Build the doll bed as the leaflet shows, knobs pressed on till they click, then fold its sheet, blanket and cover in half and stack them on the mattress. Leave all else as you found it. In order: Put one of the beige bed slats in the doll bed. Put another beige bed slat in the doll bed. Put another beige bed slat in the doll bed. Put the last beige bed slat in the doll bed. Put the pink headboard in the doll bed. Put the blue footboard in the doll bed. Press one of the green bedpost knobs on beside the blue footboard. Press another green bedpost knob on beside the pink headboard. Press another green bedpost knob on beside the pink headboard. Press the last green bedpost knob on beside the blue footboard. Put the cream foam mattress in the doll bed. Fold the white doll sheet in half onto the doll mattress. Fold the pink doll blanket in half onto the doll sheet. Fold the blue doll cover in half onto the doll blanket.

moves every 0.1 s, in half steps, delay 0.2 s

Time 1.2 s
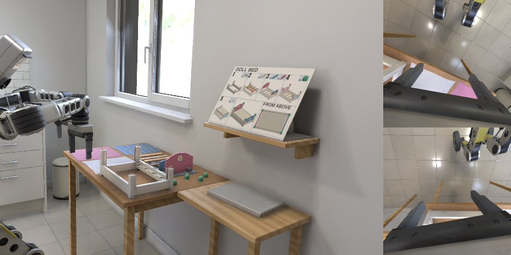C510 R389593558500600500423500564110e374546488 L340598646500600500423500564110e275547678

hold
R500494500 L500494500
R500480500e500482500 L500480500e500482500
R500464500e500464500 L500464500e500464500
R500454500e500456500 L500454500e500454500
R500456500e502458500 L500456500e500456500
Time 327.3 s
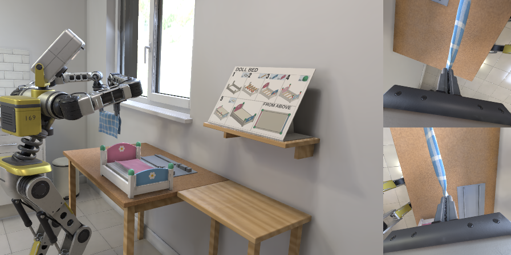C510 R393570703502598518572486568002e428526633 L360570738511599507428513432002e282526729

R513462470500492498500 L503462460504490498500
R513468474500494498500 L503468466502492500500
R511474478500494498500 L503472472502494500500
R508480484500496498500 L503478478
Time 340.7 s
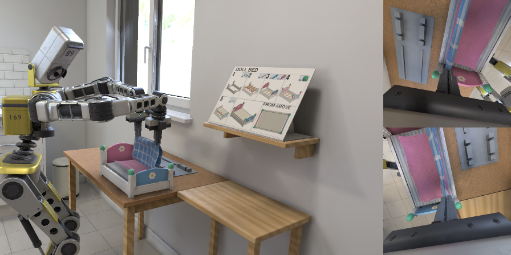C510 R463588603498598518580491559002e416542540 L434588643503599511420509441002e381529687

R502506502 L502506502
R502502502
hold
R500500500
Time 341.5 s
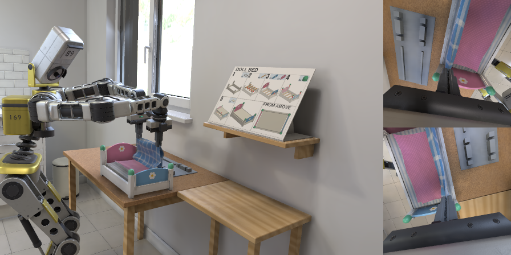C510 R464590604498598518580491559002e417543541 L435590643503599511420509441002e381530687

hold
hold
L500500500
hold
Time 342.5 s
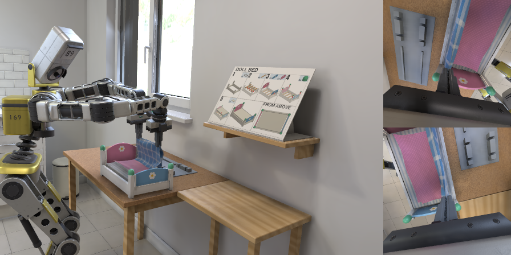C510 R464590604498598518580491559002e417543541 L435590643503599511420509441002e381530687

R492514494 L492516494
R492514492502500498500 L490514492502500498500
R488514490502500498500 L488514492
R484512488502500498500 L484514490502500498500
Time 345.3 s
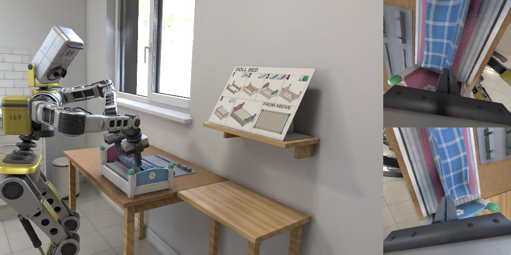C510 R444610589512595529578473557002e399551513 L415610628518596522422527443002e383532680

R500500500
hold
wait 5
R498500498502500498500 L496500498
R494502496 L494502496502500498500
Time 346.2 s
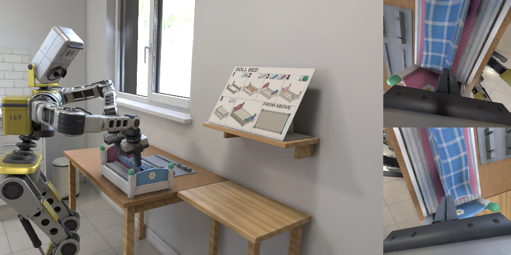C510 R444610589512595528578473557002e398551513 L415610628518596522422527443002e383532680

R490502492502500498500 L492502494
R490502492502500498500 L490502492502500498500
R490502492502500496500 L488502492502498496500
R488502492 L488502492502500496500e498488486
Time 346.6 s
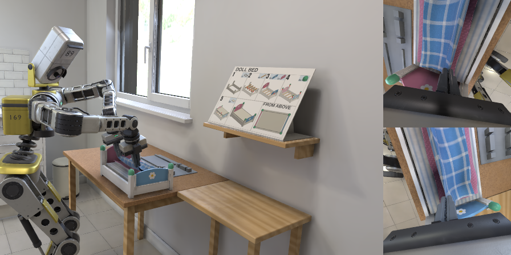C510 R443610588514594530577471556002e397551511 L414610627519596523423529444002e383532679

R488502490502500498500 L488502492502500496500e498490486
R488502490502500498500 L488502492502500498500
R492502492 L492502494502500498500
R496502496500500498500 L494500496
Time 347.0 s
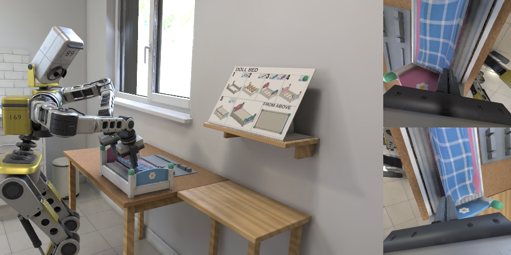C510 R440611586516594531577469556002e393551509 L411611625521595524424532444002e383530676

R498502498
hold
hold
hold
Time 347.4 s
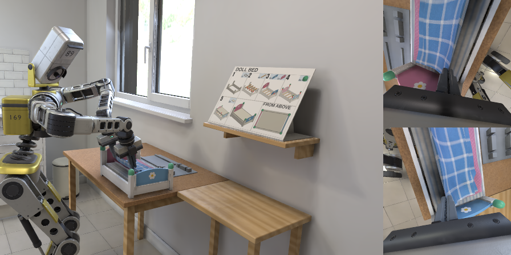C510 R439611585516593531576468556002e392551507 L410611624522594525424532444002e383530675

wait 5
R500498500500500500510 L500500500502500500510
R498498498 L498500498500500500511
hold
R496498498500500500514 L498498498500500500513
R496496498 L496496496
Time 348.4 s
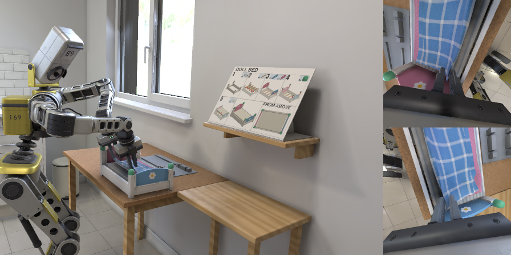C510 R439611585516594531576468556012e391551507 L410611624522594525424532444013e383530675

R496494496500500500505 L494492496500500500505
R494486496 L494486496
R494480498500498500505 L496480498500500500505
R494476498 L496476498
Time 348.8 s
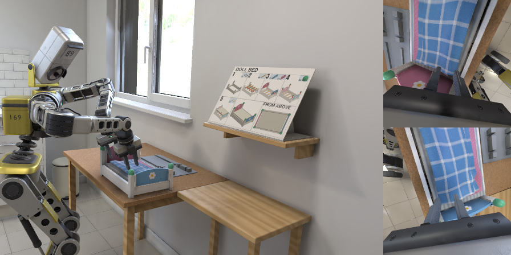C510 R438610584516594531577468556031e391551506 L409610623522594525424532444031e383529674

R494474496500500500507 L494472496500500500507
R498464498498502502500 L496464498498500502500
R500454500496500504507 L498456502496500504507
R502446504494500506500 L500446508494500506500
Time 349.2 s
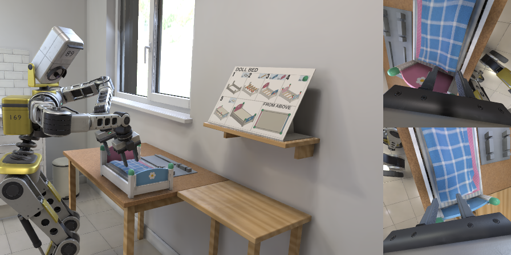C510 R437605583516593531576468556043e389550505 L408605623522594525424532444043e382527675

R504440506492500508505 L500440512492500508505
R506440506490500510500 L502440512490500510500
R506446506490502508504e529476527 L502446512490500510504
R504454504492502506500 L502454510492500508500
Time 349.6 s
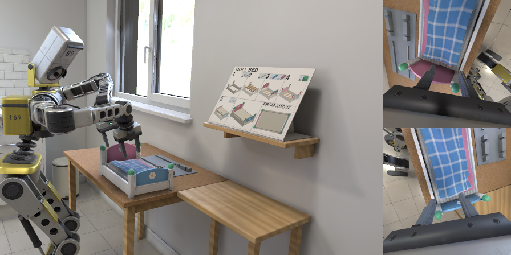C510 R437594584513595527577473557055e392548508 L408593624518596520422527443055e380522680

R504464504494500506500 L502464506494500504500
R504476502496500504500 L502476504496500504500
R502486502498500502500 L500486504
hold
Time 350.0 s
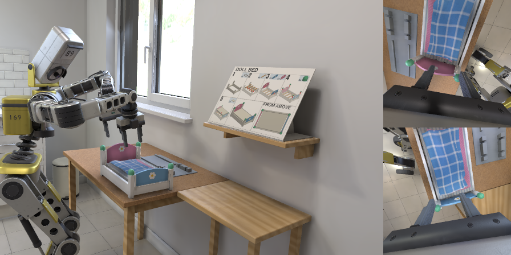C510 R438583585508597521579481558059e398543512 L408583626513598514421519442059e378519686

L500498500
R500500500
hold
R500500500500500500503 L500500500500500500503
R498498494 L496498504
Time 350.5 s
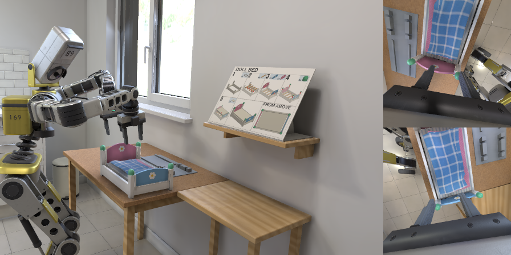C510 R439581585507598520579482558059e399543513 L408581627512598513421517442059e377519687

R496496488498500500506 L488496510500500500506
R493490476 L478492519
R491488464498500500509 L467486529498500500509
R487484452 L457482539
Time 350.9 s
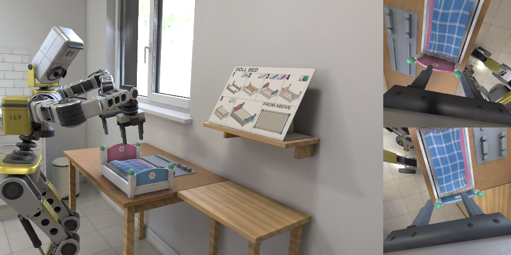C510 R438580582507598519579483558068e397543512 L406581629512598513421517442068e376518690

R483480442498500502510 L447480547498500502510
R481476438 L443478549498502502500
R481476438498500500509 L443476551498500500509
R481478436496500500500 L441478551498500502500
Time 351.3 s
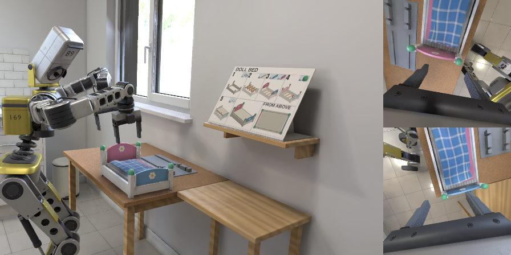C510 R435577572506598519579484558087e391544507 L397577637512599511421516441087e372516698

R483480438496500502507 L443478551498500502507e455488557
R485482444 L449480545e455488551
R487484452498502500504 L457484539498500502504
R489486462 L465486531
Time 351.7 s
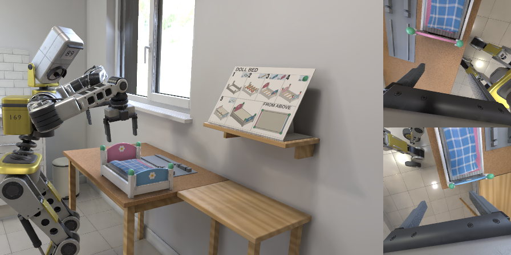C510 R431572559506598517579485559103e382545501 L384572648512599509420515441103e363513711

R493490472498500500500 L473490523
R494494480 L482494516
R498496488 L490496510
R498498494 L496498504500500500500
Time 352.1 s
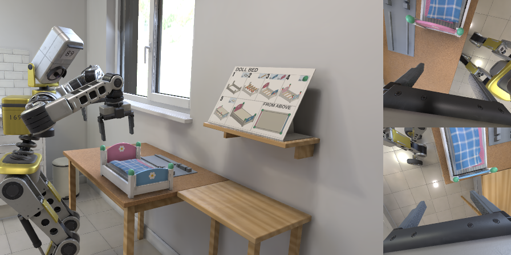C510 R429569551506598516580485559107e377546499 L377569654511599508420514441107e356513719

hold
R500500500 L500500500
hold
hold
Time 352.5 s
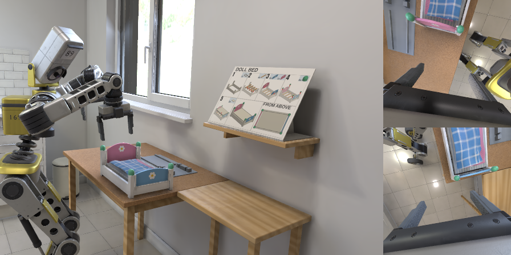C510 R429569550506599516580485559107e376546498 L376569655511599508420514441107e354513721

hold
hold
hold
hold
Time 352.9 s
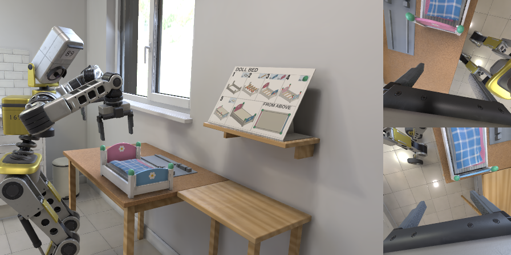C510 R429569550506599516580485559107e376546498 L376569655511599508420514441107e354513721

hold
hold
hold
hold
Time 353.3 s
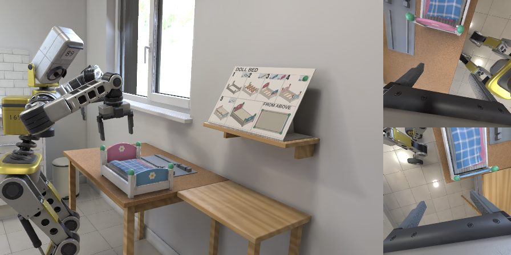C510 R429569550506599516580485559107e376546498 L376569655511599508420514441107e354513721

done
